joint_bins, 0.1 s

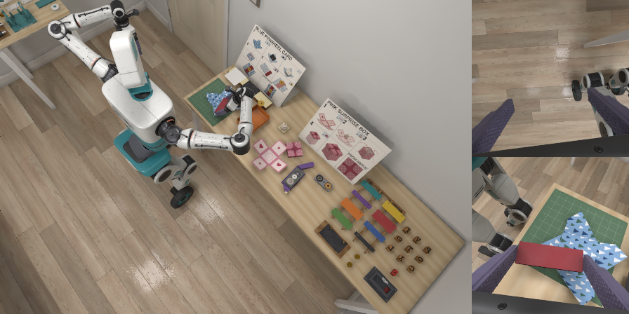R joints 109 58 -114 102 -51 69 -73, 421 -184 115, -15 51 -85, 96 28 0, 112. L joints 31 116 -11 124 121 -96 26, 273 408 233, 0 0 -100, 0 -100 0, 128. Torso joints 309. Base. Camera -241 -842 1634, 30 23 -93, 70 -71 4

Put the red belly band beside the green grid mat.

128 128 128 128 128 128 128 215 128 128 128 128 128 128 128 255 128 129 128 120
